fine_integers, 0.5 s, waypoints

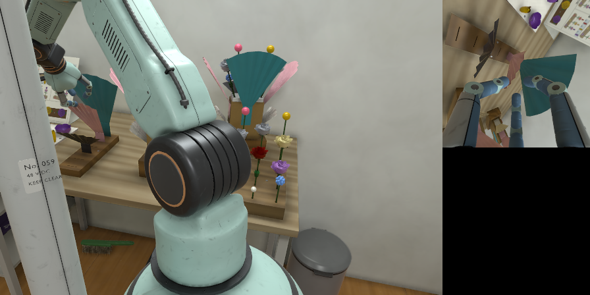R 666 30 198, 49 -37 -79, 56 -57 61, 30, tips 0 -23 147, 20 12 147, -19 11 147. Base. Camera -376 212 570, 71 -51 -47, -55 -83 7
66552,2950,19813,23372,9950,4338,2969,0,-2295,14683,1996,1163,14689,-1941,1135,14708,0,0,0

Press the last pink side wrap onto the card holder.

70731,275,12050,23276,10015,4362,2977,0,-2304,14683,1989,1176,14714,-1945,1147,14703,29,-1,-1
